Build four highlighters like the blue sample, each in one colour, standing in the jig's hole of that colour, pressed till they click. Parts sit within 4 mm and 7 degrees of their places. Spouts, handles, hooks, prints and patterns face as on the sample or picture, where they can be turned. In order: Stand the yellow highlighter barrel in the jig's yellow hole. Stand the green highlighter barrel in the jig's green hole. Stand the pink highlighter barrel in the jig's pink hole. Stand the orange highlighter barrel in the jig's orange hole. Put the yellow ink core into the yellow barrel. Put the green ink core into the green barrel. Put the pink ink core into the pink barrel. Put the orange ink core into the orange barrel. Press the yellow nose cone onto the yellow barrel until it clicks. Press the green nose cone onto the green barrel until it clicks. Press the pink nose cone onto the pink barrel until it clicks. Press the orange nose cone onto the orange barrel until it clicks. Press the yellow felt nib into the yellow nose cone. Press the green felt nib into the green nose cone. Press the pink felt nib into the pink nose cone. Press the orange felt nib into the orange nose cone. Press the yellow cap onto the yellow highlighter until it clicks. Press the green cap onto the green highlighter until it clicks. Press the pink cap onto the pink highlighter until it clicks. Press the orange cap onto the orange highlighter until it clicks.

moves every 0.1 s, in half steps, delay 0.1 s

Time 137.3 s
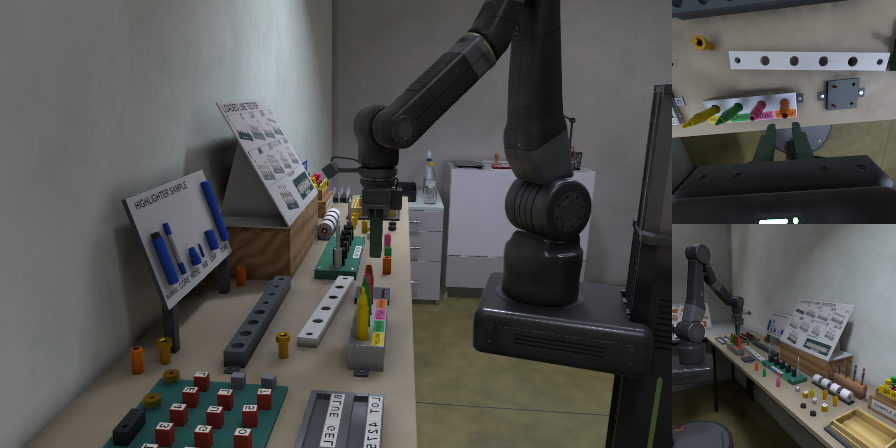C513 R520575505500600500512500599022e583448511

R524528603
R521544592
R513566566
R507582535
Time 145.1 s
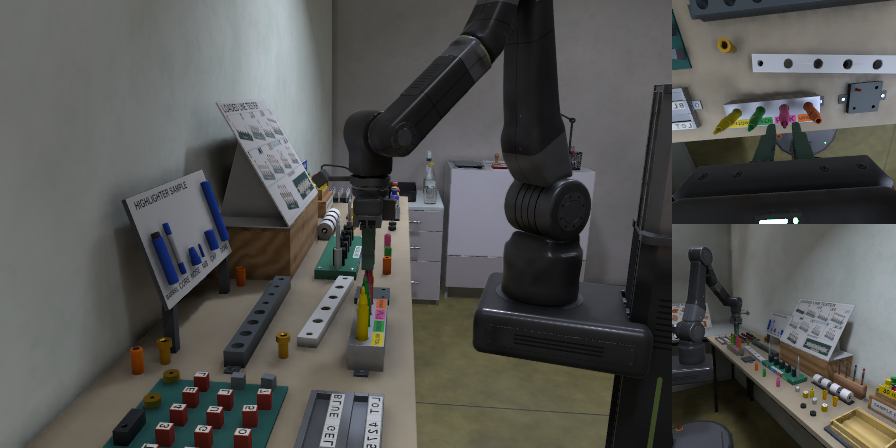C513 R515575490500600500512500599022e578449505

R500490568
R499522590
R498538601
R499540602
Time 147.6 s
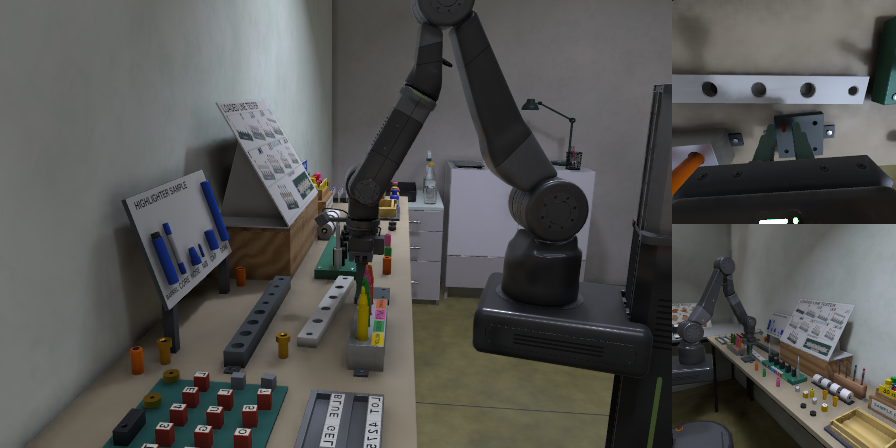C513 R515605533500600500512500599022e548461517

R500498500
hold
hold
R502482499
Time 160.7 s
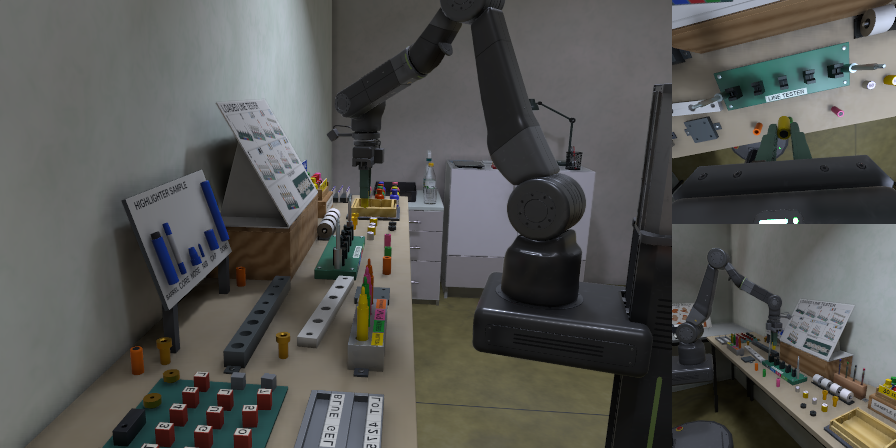C513 R519566602500600500523499597018e568455546

R497494388
R497494388
R495494390500498500500
R495494390499496498500
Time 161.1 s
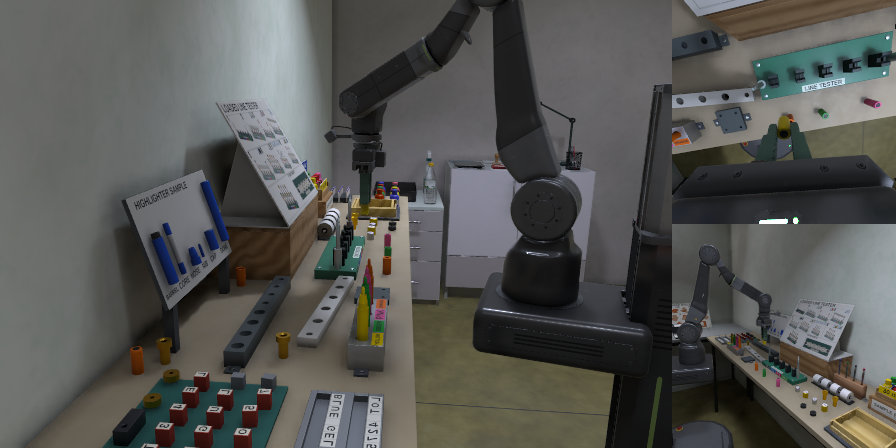C513 R518565578500600501521499598018e575450533

R495494390
R495494390498498501500
R495494390498496501500
R495494390
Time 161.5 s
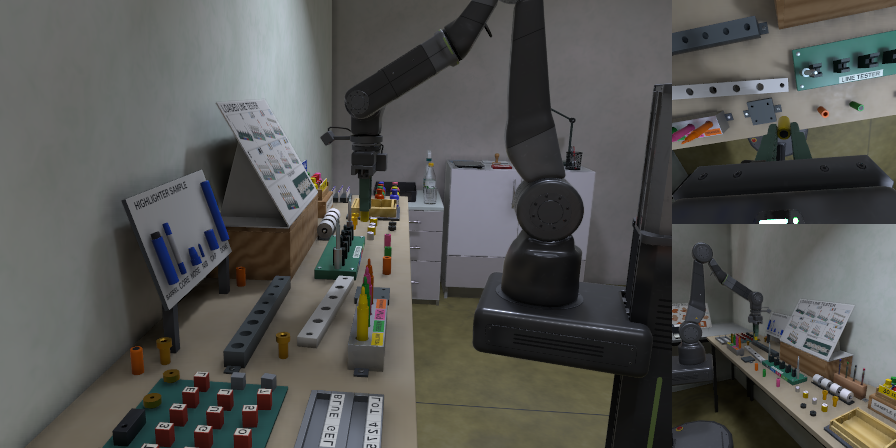C513 R517564553500600501519499598018e582448523

R494494388
R494494388498498501500
R492494389498496501500
R493496391
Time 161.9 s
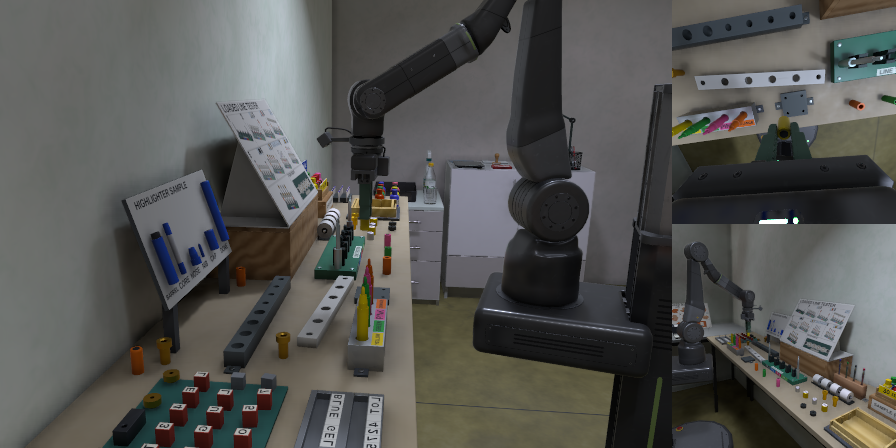C513 R516563525500600501517499599018e588447516

R493496391497498500500
R492494389497496500500
R492494389
R494494388
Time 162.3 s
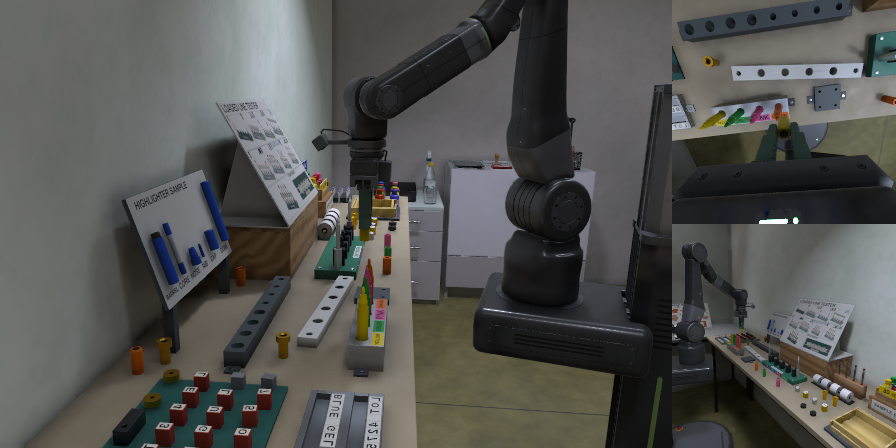C513 R515562504500600501515499599018e588447513

R494494388499498498500
R492494389498496501500
R491496391498496501500
R492502399
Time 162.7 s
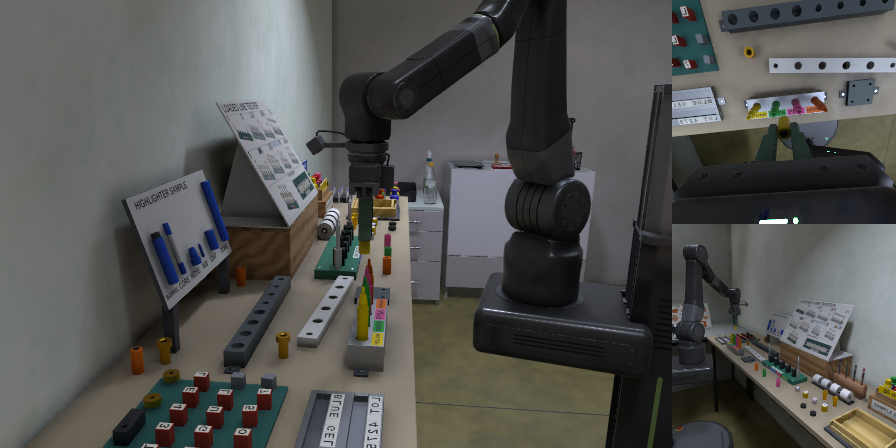C513 R513561477499600501513499599018e583448504

R493512414499498498500
R497524447
R498530478
R499520496
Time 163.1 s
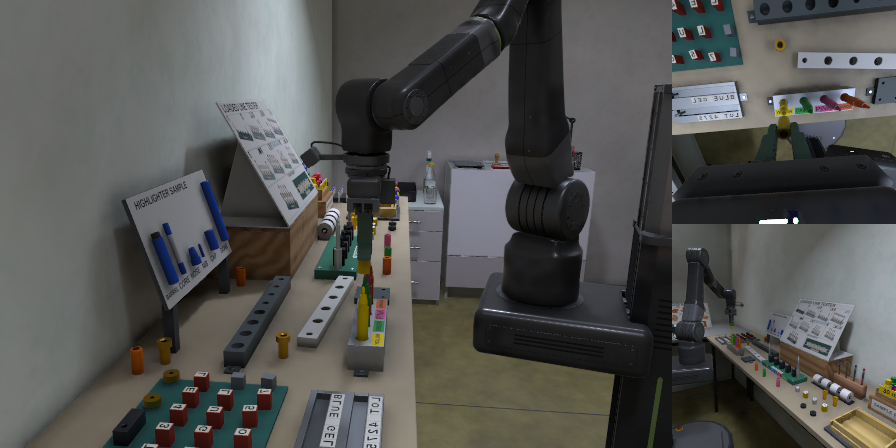C513 R513565464500600501512499599018e579450498

hold
hold
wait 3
R501500507
hold
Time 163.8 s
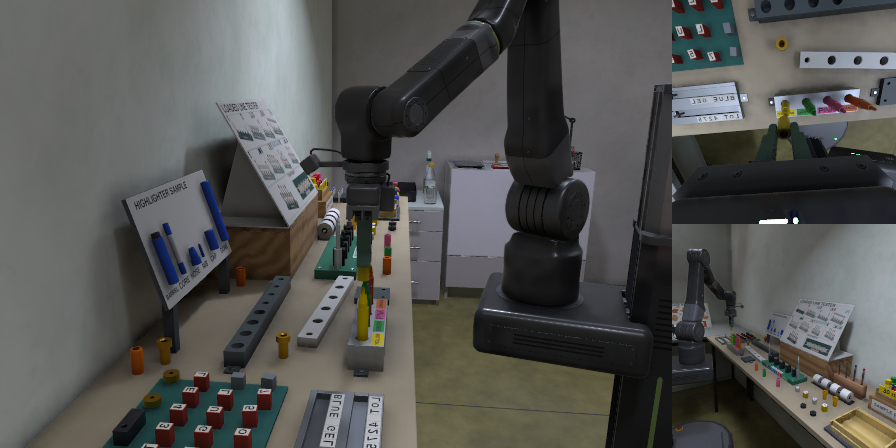C513 R512567464500600500512500599018e577451497

hold
hold
R501510502
R502524503
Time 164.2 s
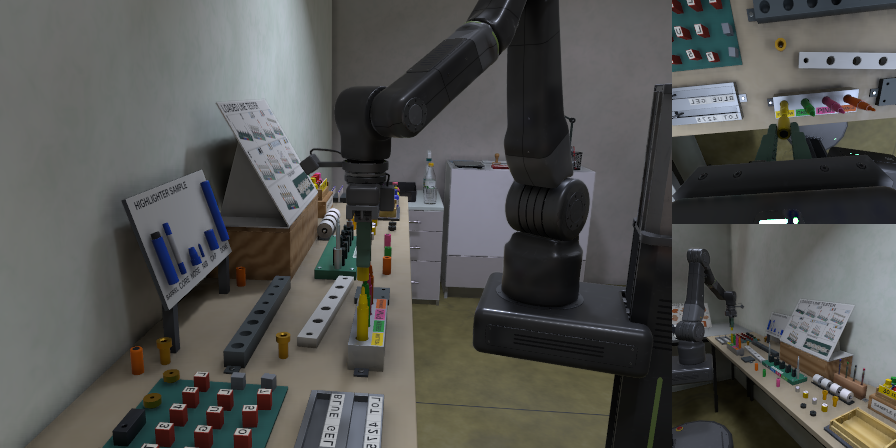C513 R512567464500600500512500599018e577451497

R502532503
R501536502
R501536502
R501532502
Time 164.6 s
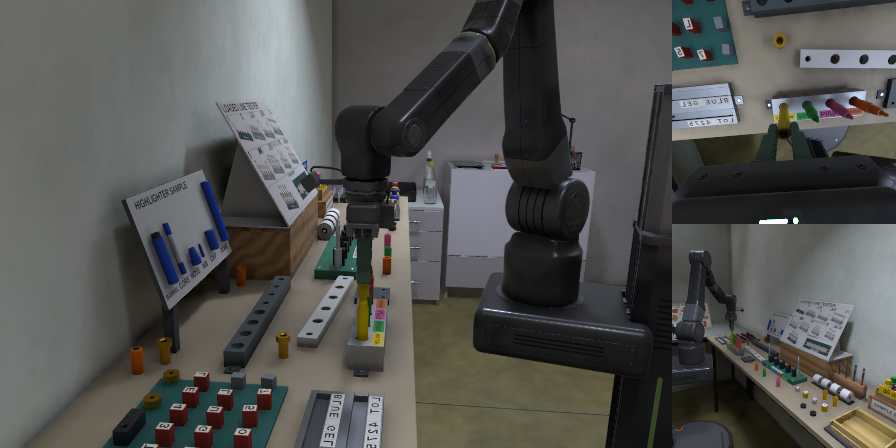C513 R512575464500600500512499599018e574452494

R501528502
R501526502
R504526502
R502534503
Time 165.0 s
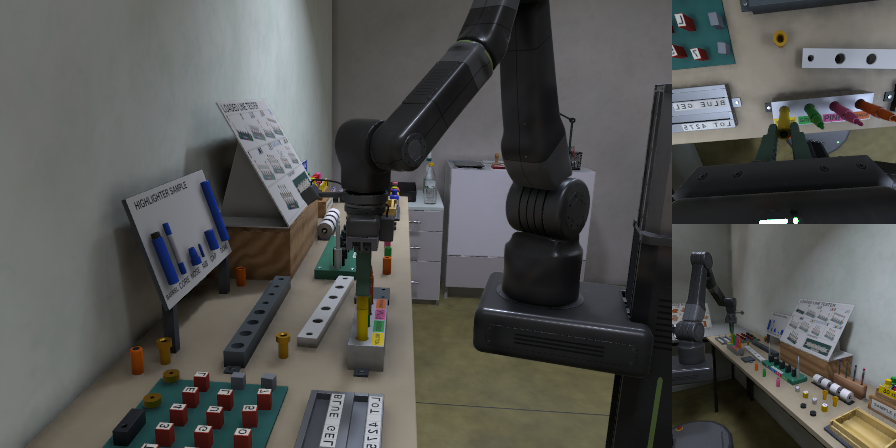C513 R512579464499600500512500599018e571454491

R502536503
R502532503
R502518503
R502504503
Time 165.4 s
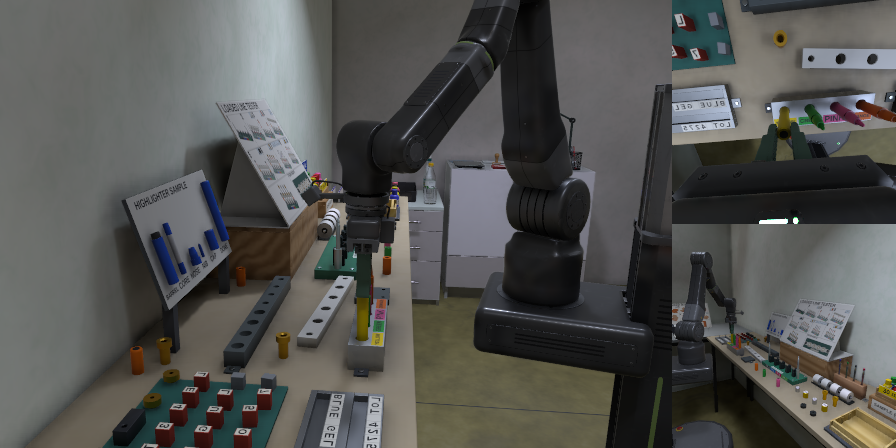C513 R512579464499600500512500599018e570454491

R502492503
R502482503
R502482503
hold
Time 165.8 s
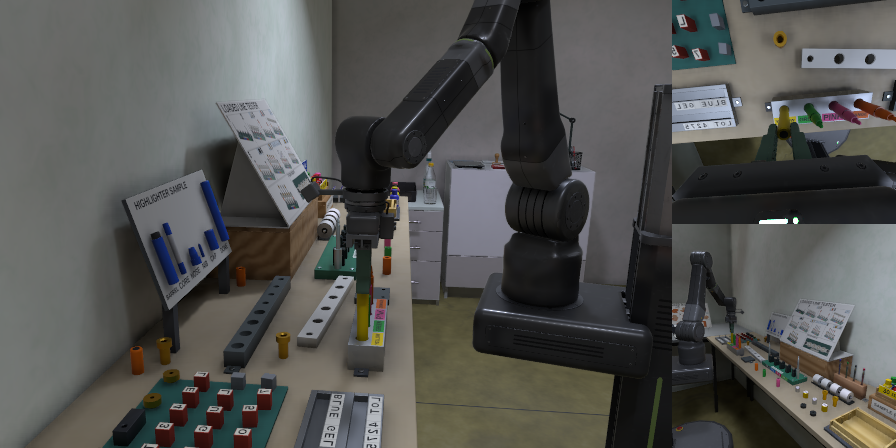C513 R512577464500600500512500599018e572454492

hold
hold
R503506500
R503512500500500500516
R501510502
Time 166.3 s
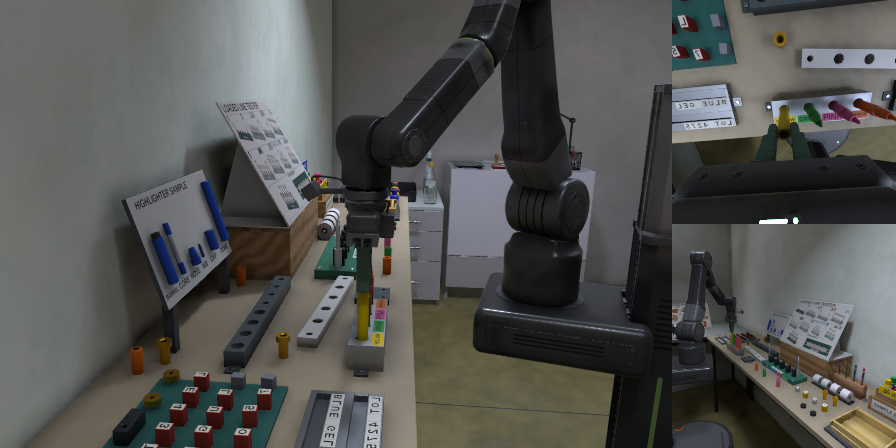C513 R512578464499600500512500599018e572453492

hold
hold
hold
hold
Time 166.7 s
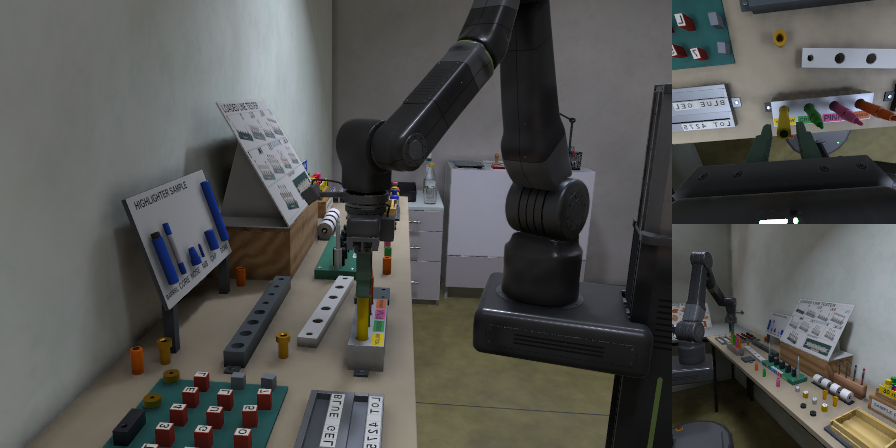C513 R512579464500600500512500599034e571454492

hold
hold
R501480502
R502460503
R503438510
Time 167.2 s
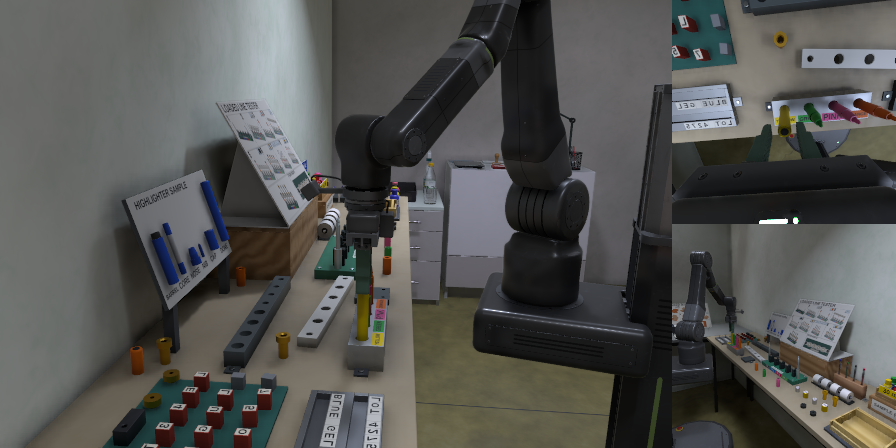C513 R512576464500600500512500599034e572453493

R504426522
R511448553
R514482583
R516508599
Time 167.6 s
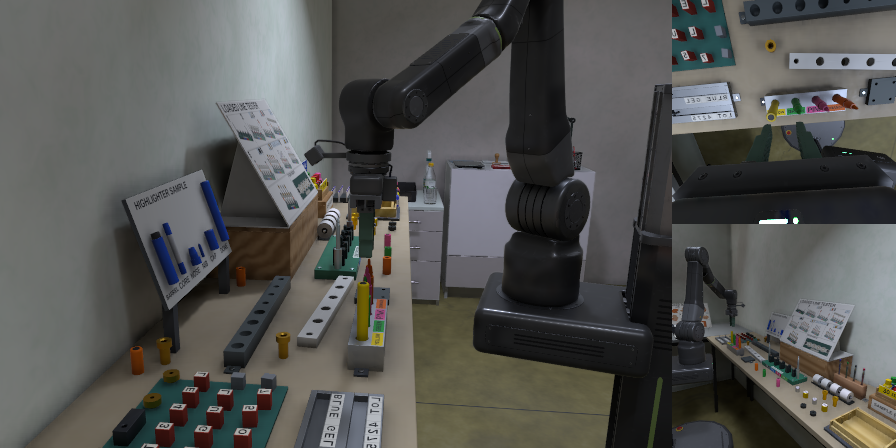C513 R514564473500600500512500599034e581449501

R517520603
R517522603
R517522603
R517524606
